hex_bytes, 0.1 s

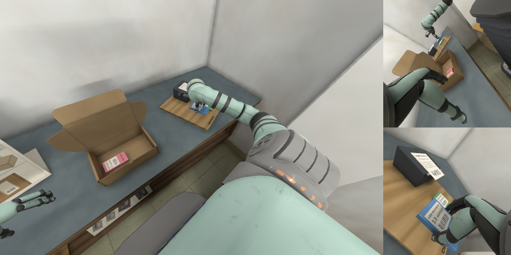R 77 490 529, -1 100 0, 49 0 87, 50, tips 13 7 104, 18 69 105, 3 69 105. L -391 428 25, -9 99 11, -54 4 -84, 78, tips 13 6 105, 17 -84 106, 4 -85 105. Base. Camera 591, 5 79 62, 100 -6 0

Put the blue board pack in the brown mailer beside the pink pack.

8417617687F17ED72390780080080080080080080080080080080080080080080006B800800800800800800800800800800800800
